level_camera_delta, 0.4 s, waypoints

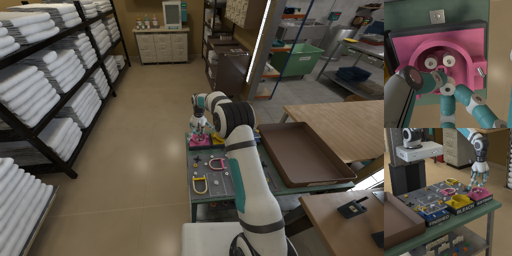R 39 708 683, 0 100 -2, -58 1 82, 14, tips 0 -15 147, 107 -35 134, 9 12 147, -9 12 147, -106 -35 135. Base. Camera 1673, 0 70 72, 100 0 0

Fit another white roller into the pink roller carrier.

R495522513501500500486t500502498i503499497m498498499r501498499l496499496 B500500500
